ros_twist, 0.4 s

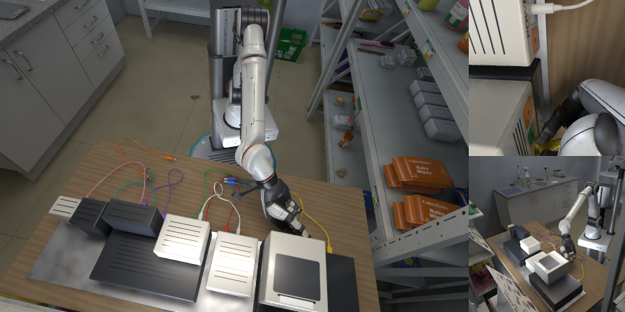R 736 11 108, 87 49 -9, -13 4 -99, 0, tips 12 57 174, 26 79 178, 9 64 89, -15 61 79, -31 60 72. Base. Camera 866 -269 810, -54 18 -82, 23 97 5

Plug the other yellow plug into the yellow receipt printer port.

twist: {linear: {x: -0.016, y: 0.004, z: -0.003}, angular: {x: 0.00, y: 0.00, z: 0.00}}
gripper: {position: 0.000}
thumb: {thumb_x: -0.006, thumb_y: -0.065, thumb_z: 0.022}
index: {index_x: -0.012, index_y: 0.064, index_z: 0.023}
middle: {middle_x: -0.002, middle_y: 0.002, middle_z: 0.017}
ring: {ring_x: 0.001, ring_y: -0.006, ring_z: 0.016}
little: {little_x: 0.003, little_y: -0.007, little_z: 0.018}
cmd_vel: {linear: {x: 0.000, y: 0.000}, angular: {z: 0.000}}
